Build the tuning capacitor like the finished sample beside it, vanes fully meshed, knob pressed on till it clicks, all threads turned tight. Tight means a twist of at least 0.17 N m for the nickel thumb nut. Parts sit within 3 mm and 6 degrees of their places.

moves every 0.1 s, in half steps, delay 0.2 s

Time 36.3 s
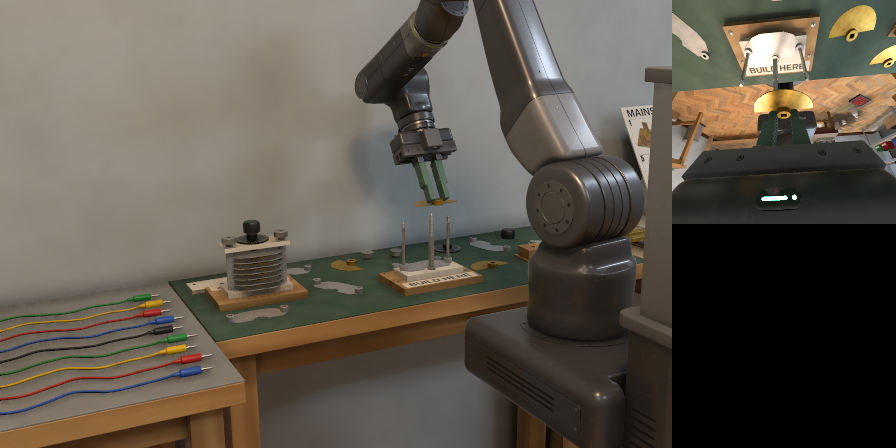C514 R537586620521586453592500540018e547476580

hold
hold
hold
hold
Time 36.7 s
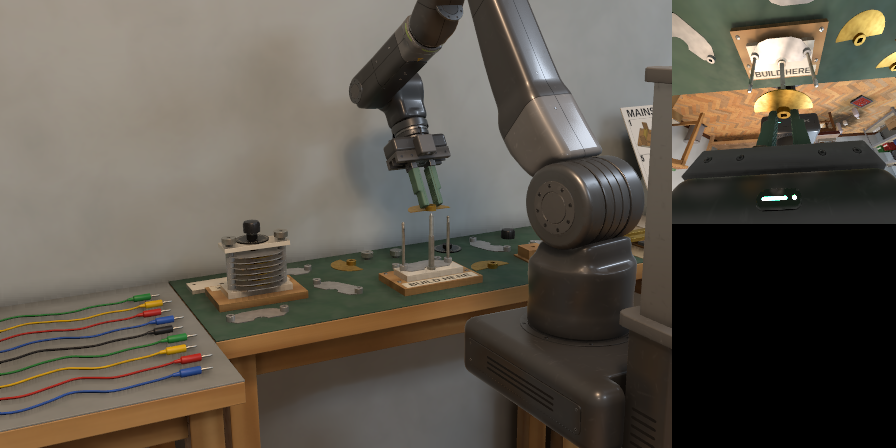C514 R536587620521586453592500540018e546476581

R504500499
hold
hold
R501498498
hold
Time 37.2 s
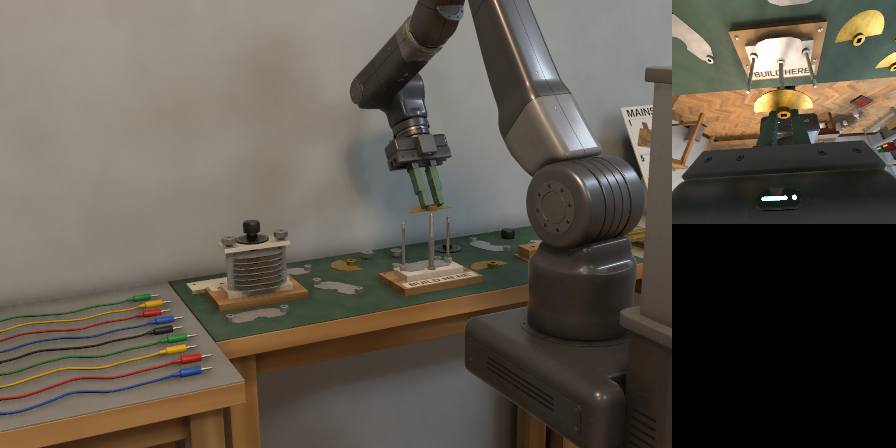C514 R537587620521586453592500540018e546476581

R501502498
R501508498
R501512498
R501514498
R501512498
hold
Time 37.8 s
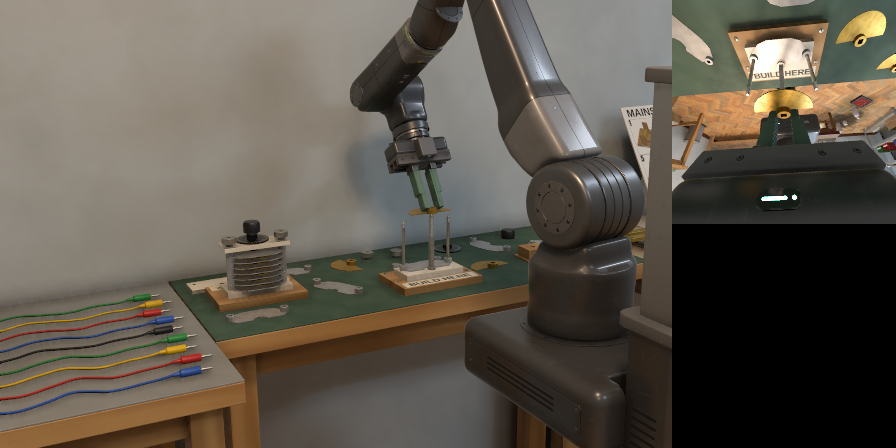C514 R537589620521586453592500540018e546477582

hold
hold
R503520499
R503542499
R500546500
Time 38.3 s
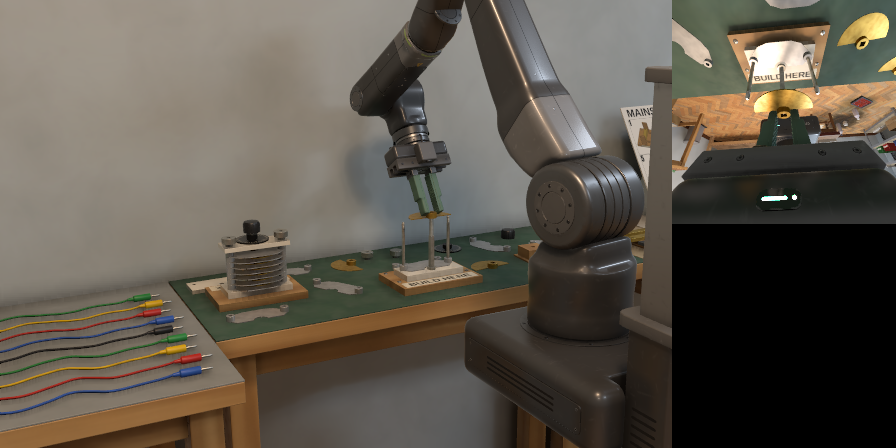C514 R537592620521586453592500540018e545478583

R501536498
R501532498
R501536498
R501550498
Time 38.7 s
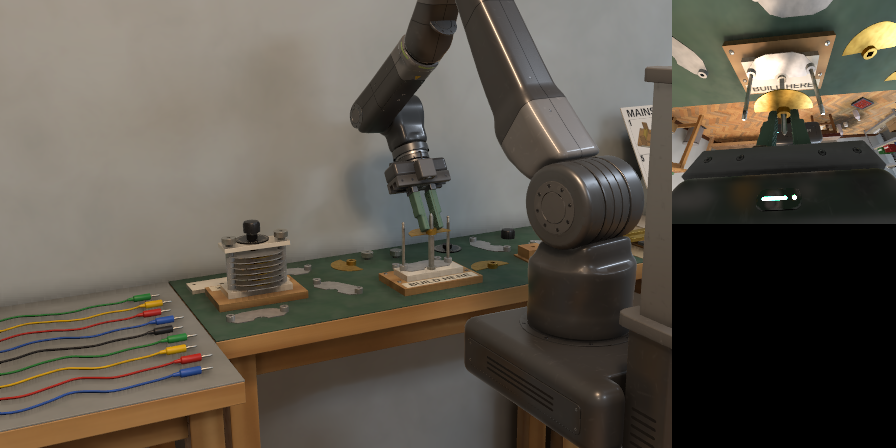C514 R537601620521586453592500540018e542482587

R503558499
R503550499
R501532498
R501514498
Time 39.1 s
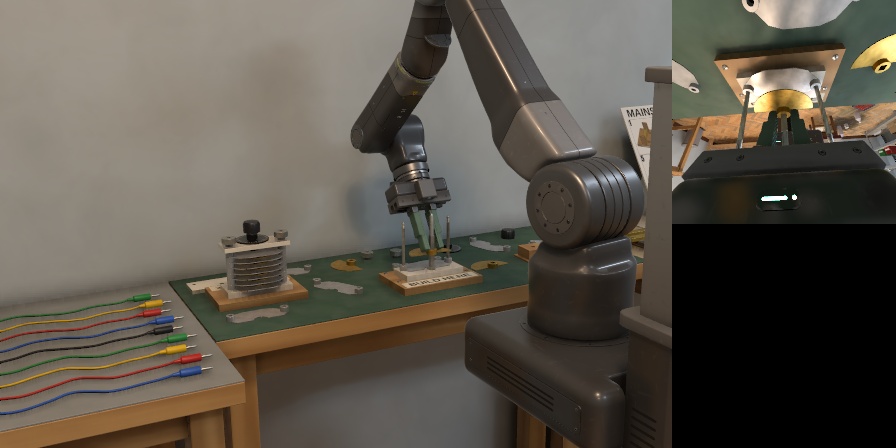C514 R537612620521585452592500540018e539488593

hold
hold
R503500499500500500513
hold
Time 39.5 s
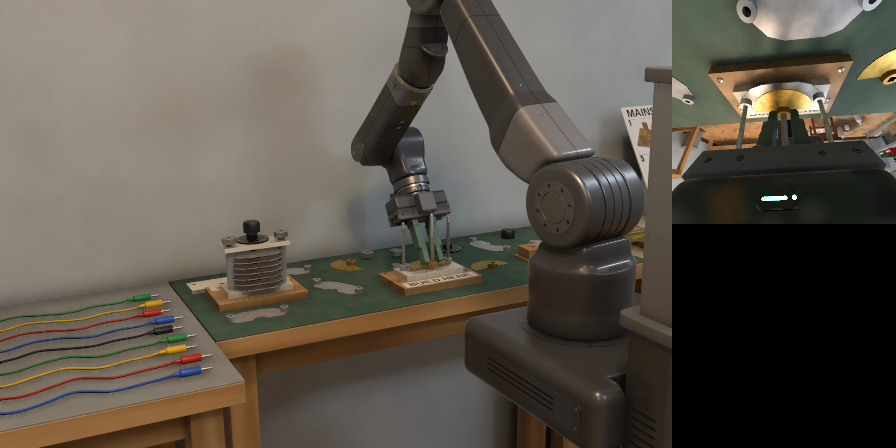C514 R537614620521586453592500540018e538489594

hold
hold
R501494498
R501470498
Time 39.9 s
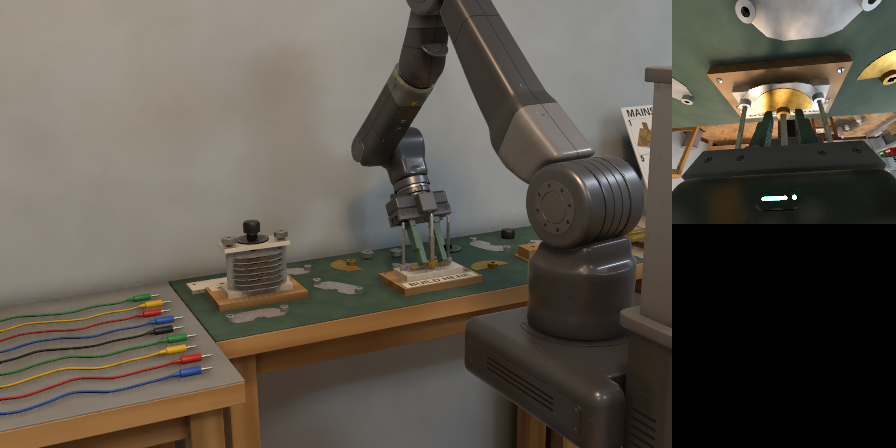C514 R537614620521586453592500540031e538489594

R500442500
R501414498
R498398499
R489394503504502501500
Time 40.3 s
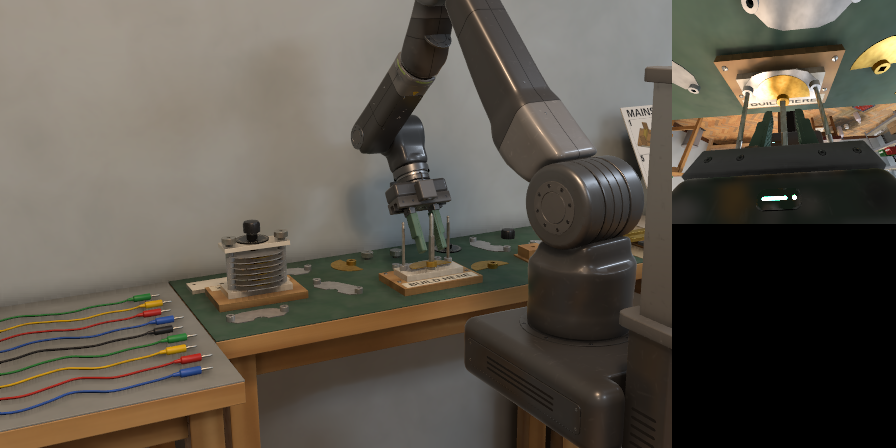C514 R537603620521586453592500540031e542483588

R474406508506504502497
R442440521513510504500
R410478535520518509500
R395498543524520510500
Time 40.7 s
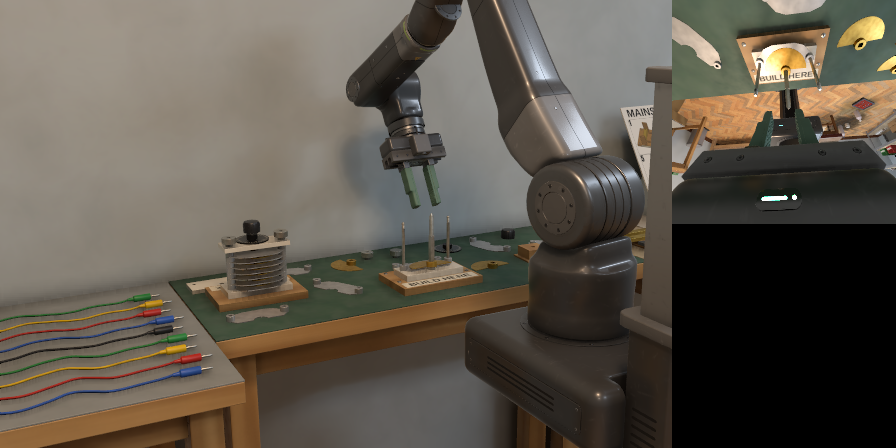C514 R530585622517589457593499537031e545476579

R393502542527520509500
R394504540529522508500
R394506540529522508500
R397514544527520507500
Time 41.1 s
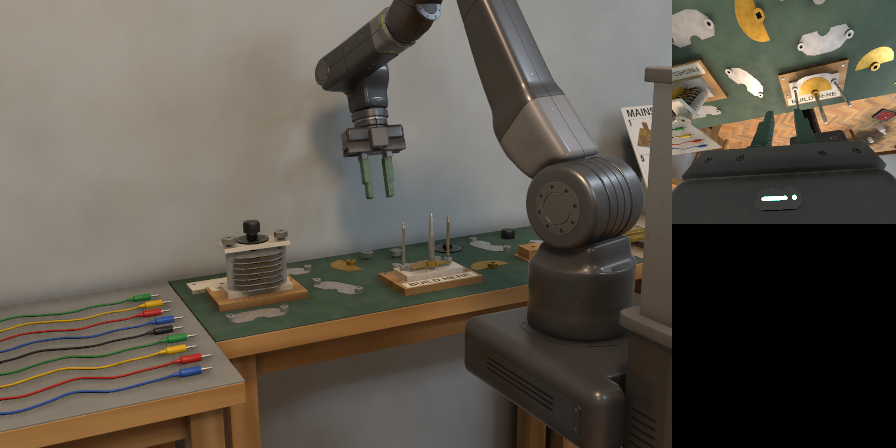C514 R505585633506597475598499520028e539478578

R401526543528520505500
R411548538526518504500
R422566533522516503500
R443586525516512501500
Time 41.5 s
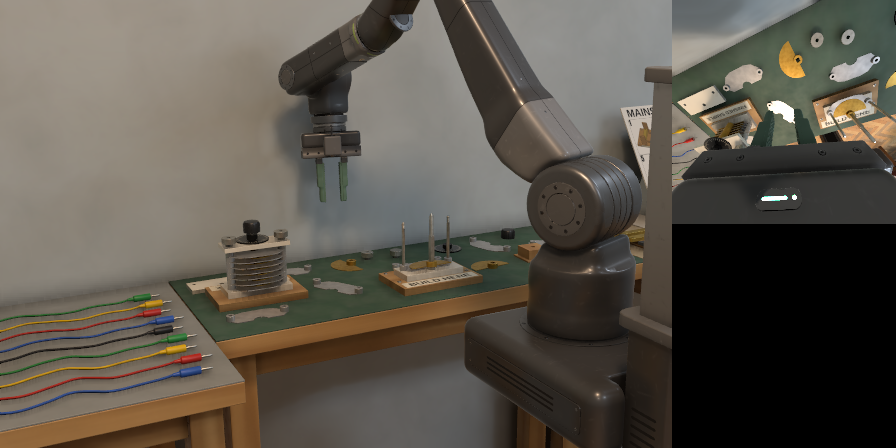C514 R487590641501600491600499508028e529484579

R465596516512508502500
R483588507
R495568503
R502536501
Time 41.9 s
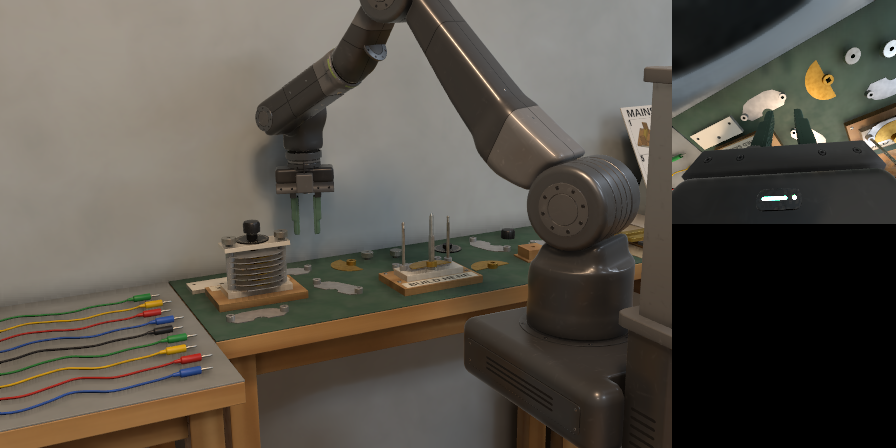C514 R477609645500600499600500502028e519494584

R504512499
hold
hold
R504520501500496500500
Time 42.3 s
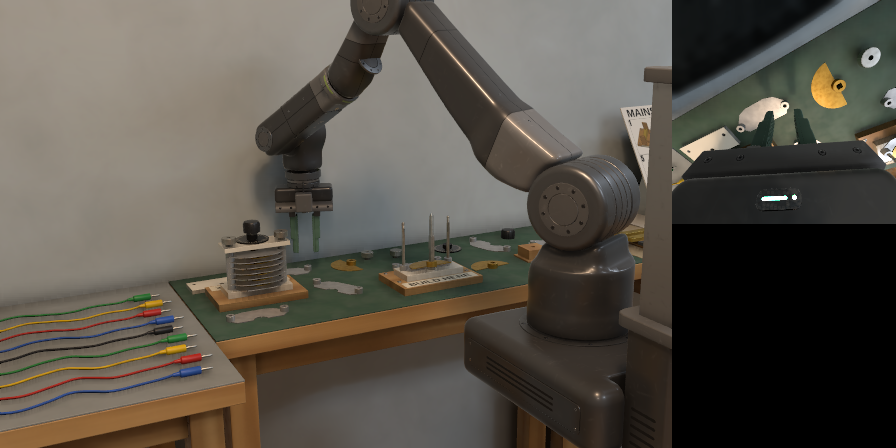C514 R477614645500600500600500502028e517496585

R506542502500494500500
R506546502500494500500
R504532501
R503516499
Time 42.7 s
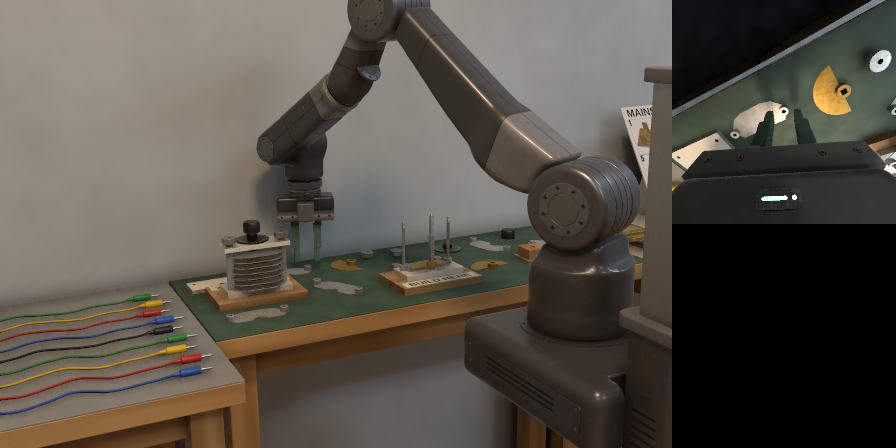C514 R478621645500600499600500505028e515500587

hold
hold
R503498499500500500472
hold
hold
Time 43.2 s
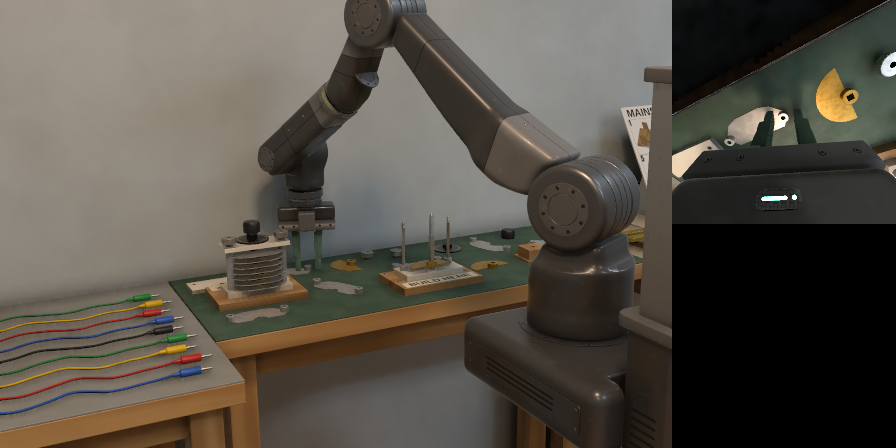C514 R478623645500600500600500505028e515501588

hold
hold
hold
R503472499
R503444499
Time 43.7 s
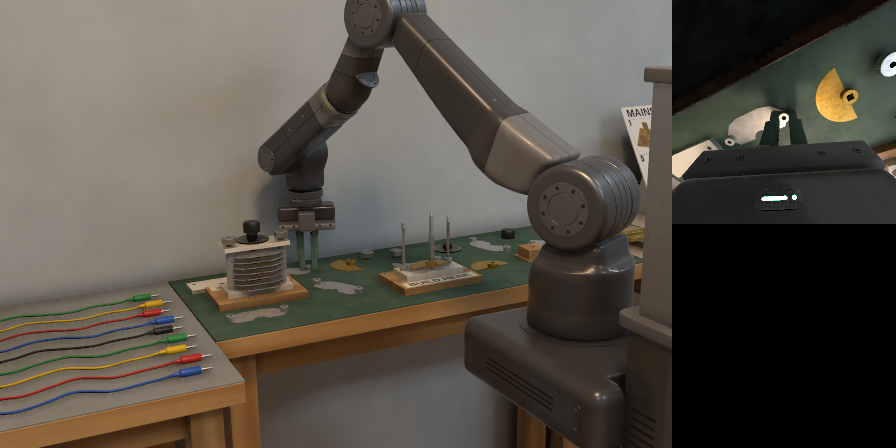C514 R478623645500600500600500505013e515501588

R504416499
R507404498
R518398496
R535404491
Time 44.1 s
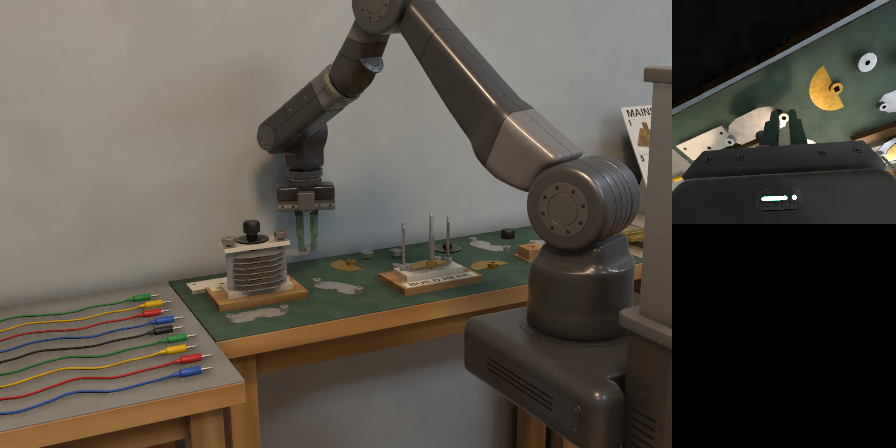C514 R478608645500600500600500505013e520493584

R555416487500502500500
R571430484
R587450480
R595468479
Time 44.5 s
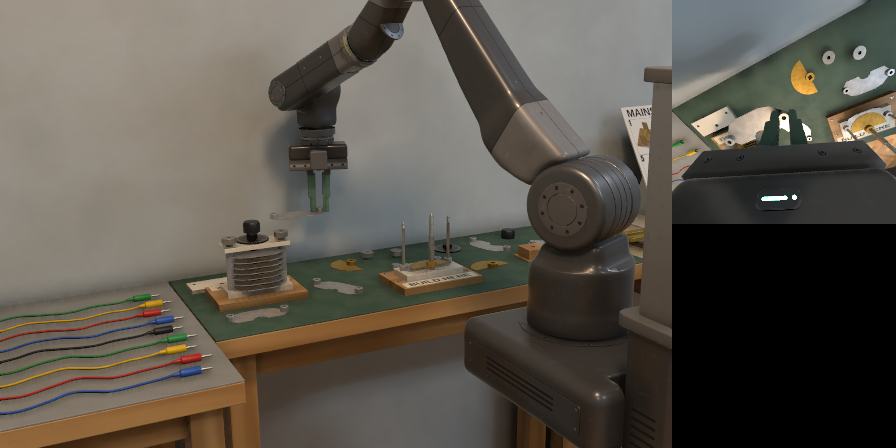C514 R491589642500600500600500504013e531481577

R601484477500502500500
R602492477
R603496475
R602498477501502498500
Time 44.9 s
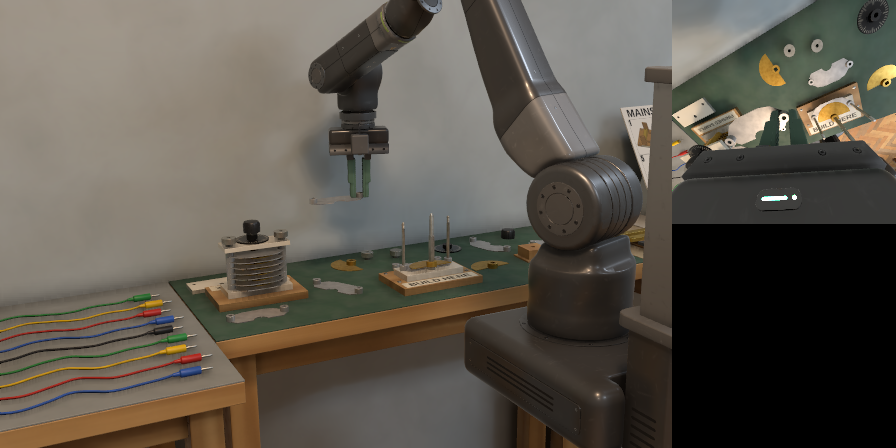C514 R512586638499600500600501504013e544473571

R601498477
R601498477
R596498477
R587502478498502499500
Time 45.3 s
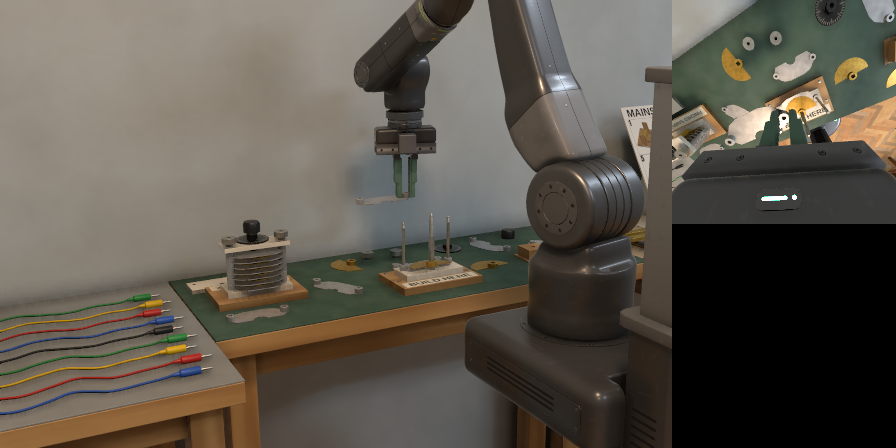C514 R531585634500600500600500503013e554467566

R563510483
R539522490
R518530496
R505530497
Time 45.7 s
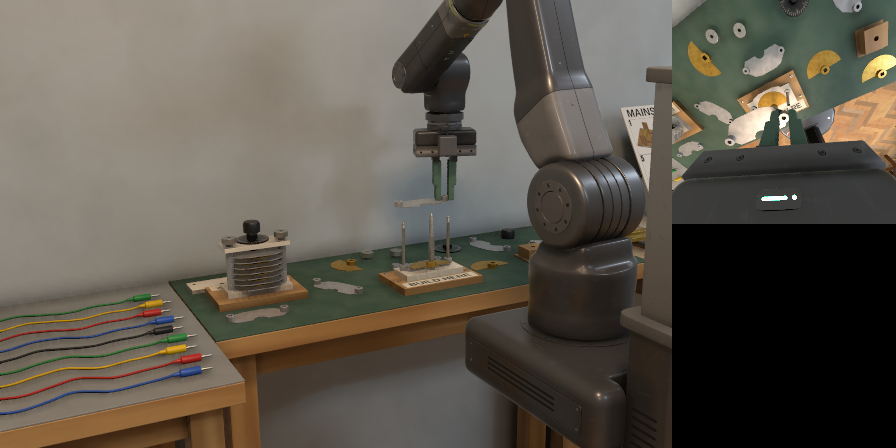C514 R545588630500600499600500502013e560466565

R500518500
hold
hold
hold
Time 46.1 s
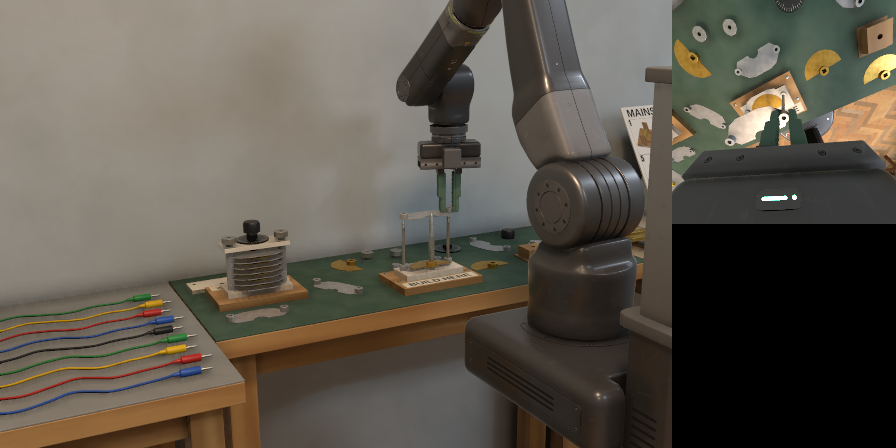C514 R546592630500600499600500502013e559467568

hold
R499502497
R499506497
R499510497
R501510498
R501510498
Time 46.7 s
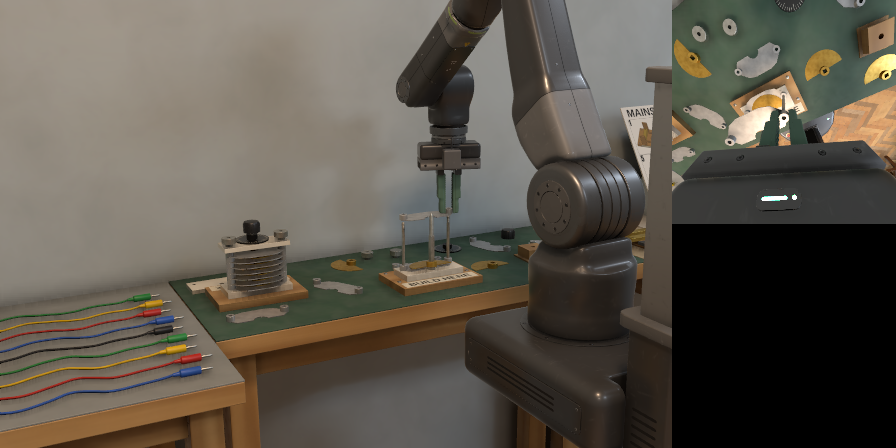C514 R545593630500600499600500502013e558467569

R501510498
hold
hold
hold
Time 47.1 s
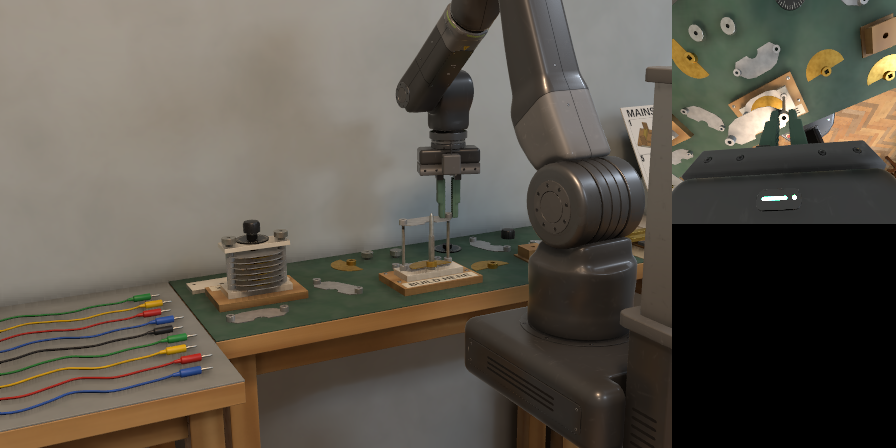C514 R545596630500600499600500502013e557468570

R503524499
R503552499
R501572498
R500572500
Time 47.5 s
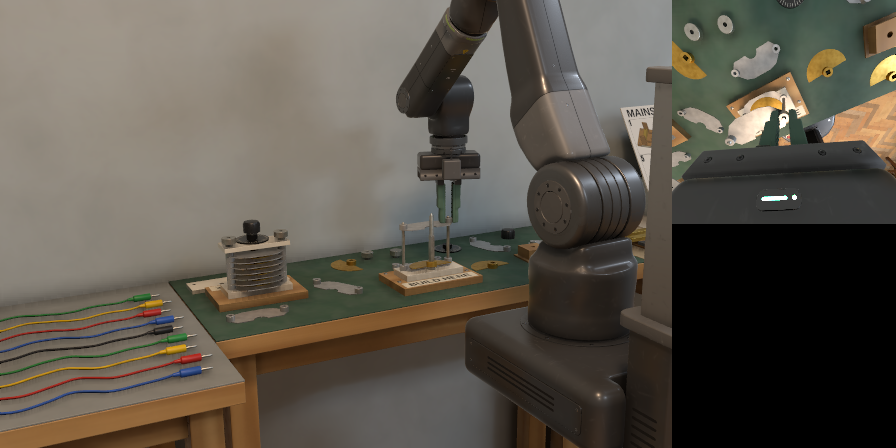C514 R545601630500600499600500502013e556470574

R501558498
R501538498
R501518498
hold
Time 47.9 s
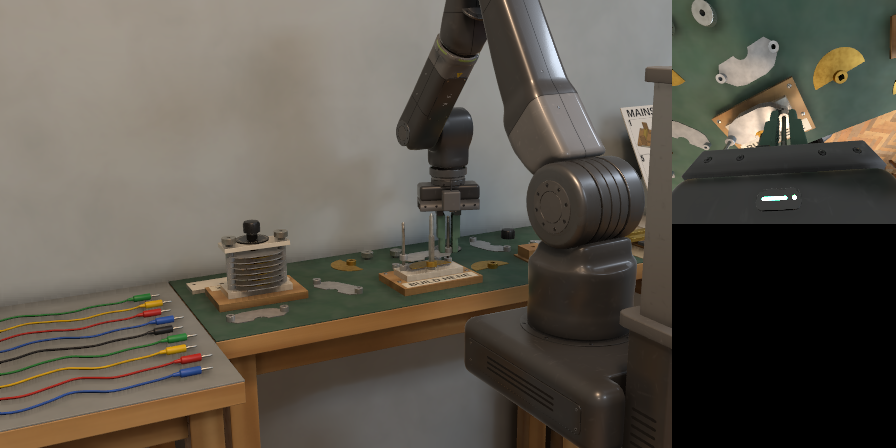C514 R545614630500600499600500502013e551476583

hold
R501498498500500500513
hold
hold
hold
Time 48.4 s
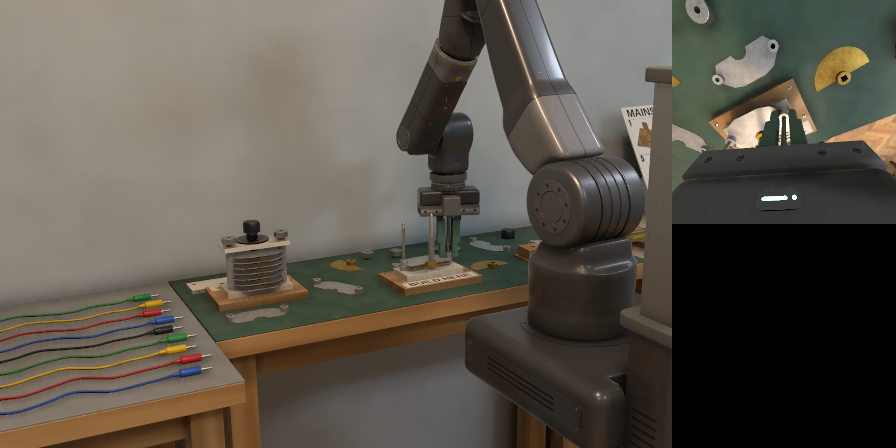C514 R545614630500600499600500502023e551476583

R501494498
R501474498
R501448498
R501422498
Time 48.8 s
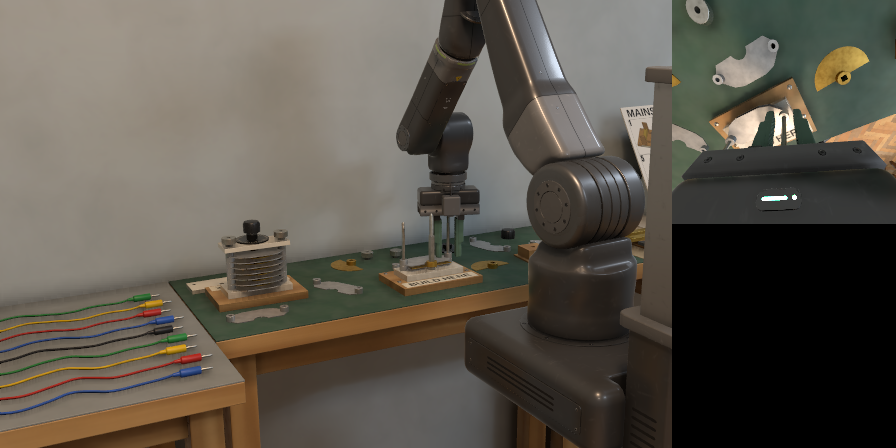C514 R545613630500600499600500502026e552475581

R503406499
R509400499498498499500
R519406500496494499508
R549436504490488499500
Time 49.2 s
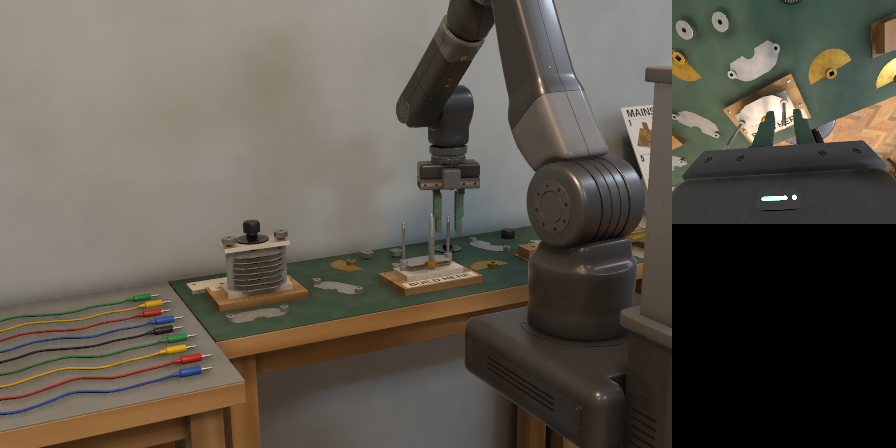C514 R546596630500600500600500502026e558467569

R582470508484480499500
R602492511482476498500
R604498509480474497500
R604500509480474496500
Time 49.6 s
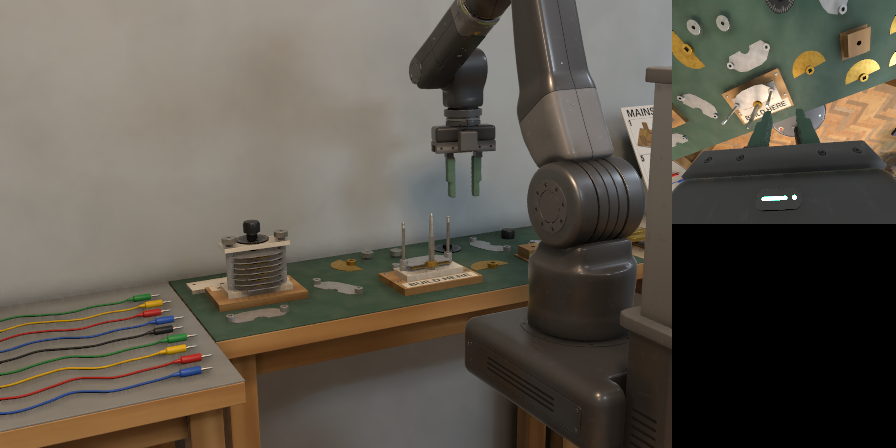C514 R558585632501600491599500513034e565466568

R604504509481474494500
R602512509482476492500
R600522510484476492500
R592542509484478492500
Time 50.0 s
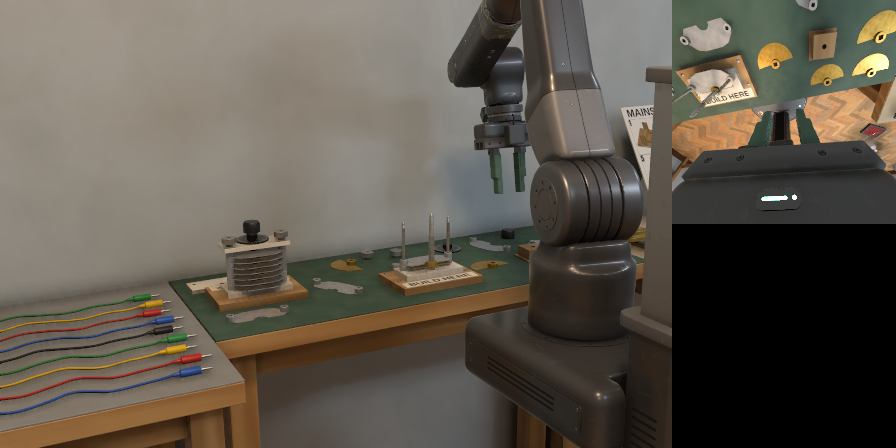C514 R580585634507597478595500532034e571469577

R580560508486480491500
R558578504490486492500
R539586503495490496500
R521578501499494497500
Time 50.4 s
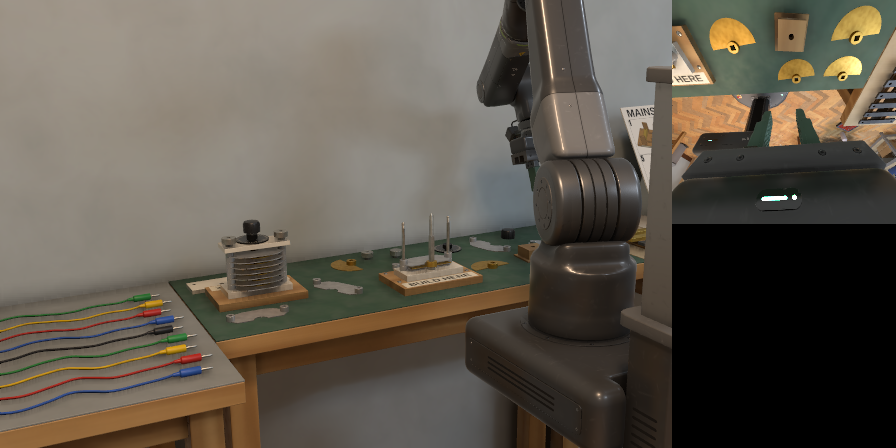C514 R599595636516594468589500546034e576478591

R509560499
R501532496
R499510497
R499500497500500500500
